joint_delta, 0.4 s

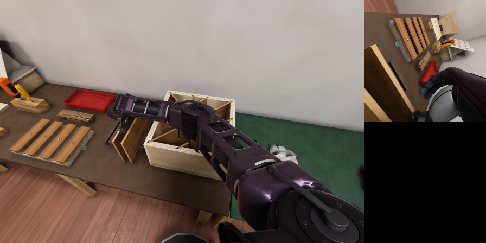R joints 68 9 -82 56 41 -43 -2, 671 21 218, 38 -29 -88, 60 80 0, 28, tips 13 19 104, 20 59 106, 5 60 105, -8 33 55, -18 32 50. Torso joints 825. Base. Head -24 49. Camera 122 -32 745, 60 -27 -76, -41 -91 0

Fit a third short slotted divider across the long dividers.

R489486499454508532477491t500504500i500494500m500495500l500500499 B500500500 E501500
